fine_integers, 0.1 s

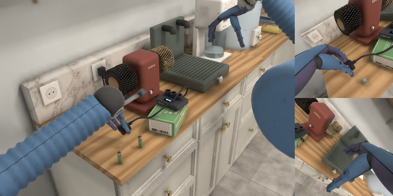R 545 -639 258, 0 0 -100, 100 0 0, 116, tips 15 -27 139, 23 111 142, 6 111 142, -11 112 137. L 659 -132 77, -6 -36 -93, -97 22 -2, 36, tips 15 -16 145, 23 -67 142, 6 -68 142, -11 -62 137. Camera 90 355 636, 58 -63 -52, -76 -65 -5
54464,-63890,25792,-22190,-22202,14,11620,1505,-2704,13871,2304,11072,14223,604,11097,14214,-1054,11151,13746,65875,-13217,7737,17685,-22295,3589,3632,1484,-1632,14468,2299,-6717,14207,602,-6811,14165,-1095,-6194,13731

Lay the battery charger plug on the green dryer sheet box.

54449,-63908,25723,-22192,-22182,15,11620,1502,-2701,13873,2305,11069,14224,607,11094,14215,-1056,11148,13747,65382,-14934,10687,17281,-23730,2913,2137,1592,-2792,14531,2196,-5809,13940,592,-6386,14028,-1093,-6178,13729
